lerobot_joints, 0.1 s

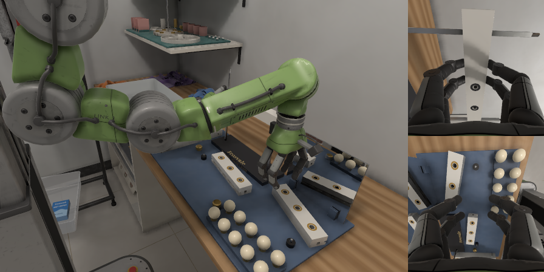R joints 16 -21 83 46 131 134 -65, 483 -310 981, 4 -1 -100, -100 0 -4, 48, tips 18 -33 147, 18 32 147, -18 31 147, -18 -31 147. L joints -23 -9 9 94 92 27 74, 625 71 1027, 100 0 0, 0 1 100, 33, tips 18 24 145, 18 -24 145, -18 -25 145, -18 24 145. Torso joints 793. Base. Camera 40 -646 1391, 46 74 -50, 86 -52 2
{"right_j1.pos": 15.6, "right_j2.pos": -20.7, "right_j3.pos": 82.8, "right_j4.pos": 45.6, "right_j5.pos": 130.7, "right_j6.pos": 133.7, "right_j7.pos": -64.9, "right_grip.pos": 38, "right_thumb_x.pos": 18.4, "right_thumb_y.pos": -32.8, "right_thumb_z.pos": 146.9, "right_index_x.pos": 18.4, "right_index_y.pos": 31.6, "right_index_z.pos": 146.6, "right_middle_x.pos": -18.4, "right_middle_y.pos": 31.2, "right_middle_z.pos": 146.5, "right_ring_x.pos": -18.4, "right_ring_y.pos": -31.2, "right_ring_z.pos": 146.5, "left_j1.pos": -23.1, "left_j2.pos": -8.7, "left_j3.pos": 8.8, "left_j4.pos": 93.7, "left_j5.pos": 92.0, "left_j6.pos": 26.8, "left_j7.pos": 74.2, "left_grip.pos": 26, "left_thumb_x.pos": 18.3, "left_thumb_y.pos": 24.1, "left_thumb_z.pos": 145.0, "left_index_x.pos": 18.4, "left_index_y.pos": -24.5, "left_index_z.pos": 145.1, "left_middle_x.pos": -18.4, "left_middle_y.pos": -24.7, "left_middle_z.pos": 145.1, "left_ring_x.pos": -18.4, "left_ring_y.pos": 23.9, "left_ring_z.pos": 145.1, "t1.pos": 792.9, "forward.pos": 0.0, "left.pos": 0.0, "turn_left.pos": 0.0}

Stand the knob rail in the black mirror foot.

{"right_j1.pos": 7.4, "right_j2.pos": -20.4, "right_j3.pos": 80.9, "right_j4.pos": 48.3, "right_j5.pos": 130.7, "right_j6.pos": 134.0, "right_j7.pos": -56.9, "right_grip.pos": 41, "right_thumb_x.pos": 18.4, "right_thumb_y.pos": -33.6, "right_thumb_z.pos": 147.3, "right_index_x.pos": 18.4, "right_index_y.pos": 34.3, "right_index_z.pos": 146.9, "right_middle_x.pos": -18.4, "right_middle_y.pos": 33.5, "right_middle_z.pos": 146.9, "right_ring_x.pos": -18.4, "right_ring_y.pos": -33.5, "right_ring_z.pos": 146.9, "left_j1.pos": -23.2, "left_j2.pos": -3.7, "left_j3.pos": 0.8, "left_j4.pos": 88.3, "left_j5.pos": 72.7, "left_j6.pos": 27.1, "left_j7.pos": 95.4, "left_grip.pos": 14, "left_thumb_x.pos": 18.4, "left_thumb_y.pos": -14.0, "left_thumb_z.pos": 123.9, "left_index_x.pos": 18.4, "left_index_y.pos": 28.4, "left_index_z.pos": 109.3, "left_middle_x.pos": -18.4, "left_middle_y.pos": 28.3, "left_middle_z.pos": 109.3, "left_ring_x.pos": -18.4, "left_ring_y.pos": -28.4, "left_ring_z.pos": 109.0, "t1.pos": 792.1, "forward.pos": -0.2, "left.pos": 0.0, "turn_left.pos": 0.0}
